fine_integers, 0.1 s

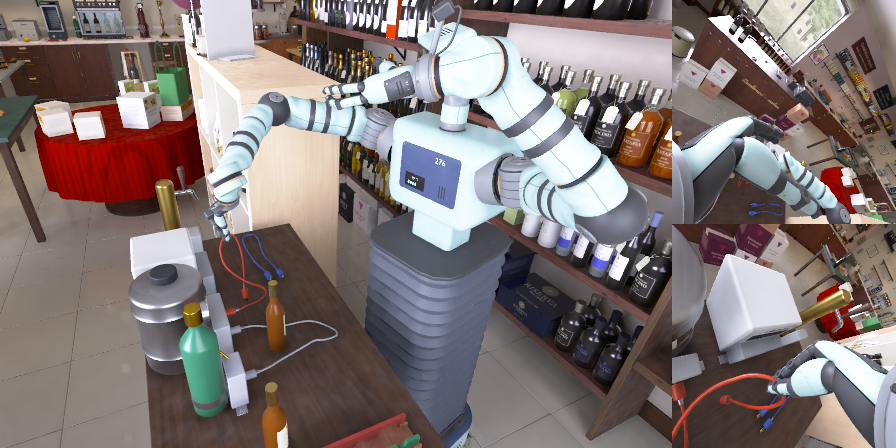R 516 -295 239, -18 15 -97, 15 -97 -18, 0, tips 16 34 106, 19 41 105, 4 37 105. L 427 94 698, -17 -99 -4, -90 14 42, 81, tips 13 10 103, 18 -89 104, 3 -89 105. Base. Camera 880 604 822, -55 -67 -50, -78 63 2
51572,-29481,23930,-29502,-2480,2518,0,1645,3396,10604,1884,4101,10519,387,3672,10504,42714,9364,69757,13193,-10049,7456,8060,1267,1027,10333,1784,-8899,10428,340,-8948,10526,0,0,0

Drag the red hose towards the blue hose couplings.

51412,-29388,22379,-29406,-2872,2521,4,1345,4296,10304,1695,3527,10254,393,3589,10454,42687,9370,69764,13189,-10056,7459,8060,1267,1025,10334,1784,-8896,10429,340,-8945,10527,4,4,0
